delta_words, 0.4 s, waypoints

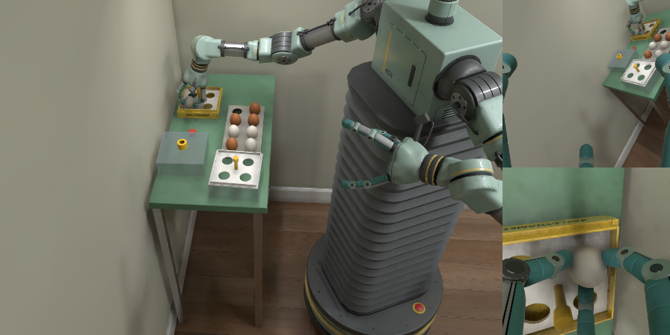R -244 1166 1515, -29 96 -1, -77 -23 59, 34, tips 0 -24 146, 22 13 147, -22 12 147. L 217 734 785, -76 21 61, 64 17 75, 142, tips 0 82 147, 71 -41 147, -71 -41 147. Base. Camera 1217, -1 71 70, 100 1 0

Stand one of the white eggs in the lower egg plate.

R right 0 open 4t500497500i502501500m498501500 L right 0 tipaway 0 B500500500
